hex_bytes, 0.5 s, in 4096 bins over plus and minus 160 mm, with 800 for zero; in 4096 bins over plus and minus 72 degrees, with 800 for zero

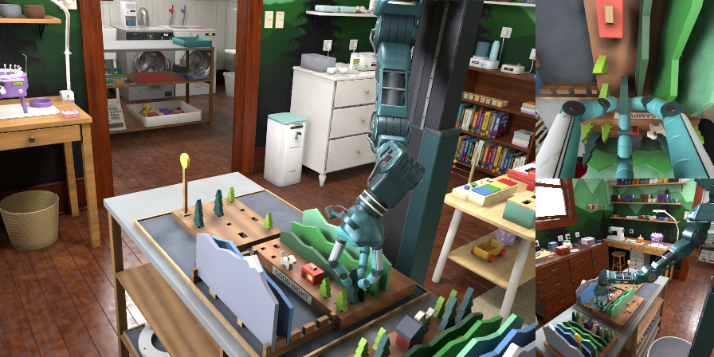R 221 543 786, 5 99 -8, 99 -4 11, 17, tips 0 -20 151, 16 9 151, -10 6 149. Base. Camera 645, 3 39 92, 100 -6 0

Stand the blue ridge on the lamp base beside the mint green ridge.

7EF7F972B800800800CDF8008187FB8008008007E0813811800800800
